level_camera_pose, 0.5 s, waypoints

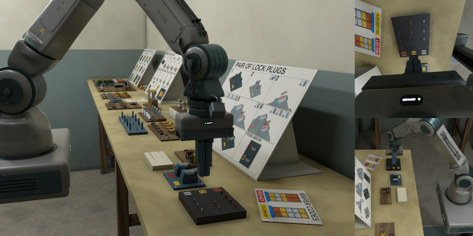R 55 264 696, 0 100 1, -96 1 -28, 0. Camera 331, 0 22 98, 100 0 0
R514566424500600501404501472000

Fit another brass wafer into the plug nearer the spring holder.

R506566448500600501404501472000
